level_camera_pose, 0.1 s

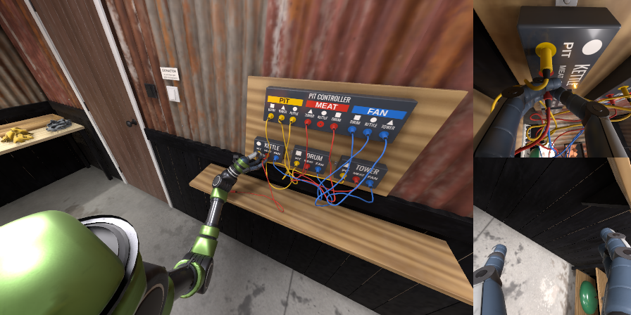R 379 778 110, 61 47 64, 67 -74 -9, 126, tips 0 -75 146, 12 74 147, -12 74 147. L 129 433 633, 89 -10 44, -4 -99 -14, 0, tips 0 4 143, 12 3 141, -12 -15 148. Base. Head 27 34. Camera 1515, 0 57 82, 100 0 0
R595694278561547564567426491126t500500500i500500500m500500500 L532608408589490544496401486000t500500500i500500500m500500500 B500500500 E500500

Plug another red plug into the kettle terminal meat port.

L533608409589490544496401486000t500476484i500510494m500529486
